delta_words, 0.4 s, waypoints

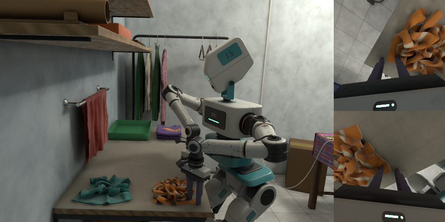R 142 615 1239, 2 100 -5, 64 3 77, 40. L 135 615 1050, 1 100 5, -67 -3 74, 40. Base. Camera 1349, 1 20 98, 100 -3 0

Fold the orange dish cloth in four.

R left 1 down 2 tipaway 0 close 7 L down 2 tipaway 0 close 7 B499500500
